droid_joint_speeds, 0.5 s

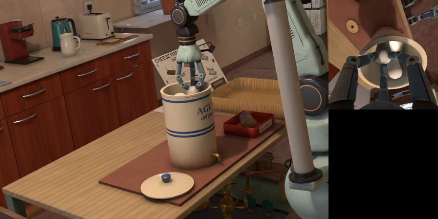R joints -4 9 99 0 63 -120, 445 28 292, 1 1 -100, -56 83 0, 26, tips 0 -21 147, 19 10 146, -18 12 146. Torso joints 270. Base. Camera -758 1313 814, 69 -65 -32, -71 -69 -13

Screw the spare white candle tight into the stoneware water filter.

[-0.01, 0.01, -0.01, -0.01, 0.01, 2.24, 0.81, 0.000, 0.000, 0.000, -0.001, 0.000, 0.001, -0.002, -0.001, 0.001, 0.000, 0.000, 0.000, 0.000]
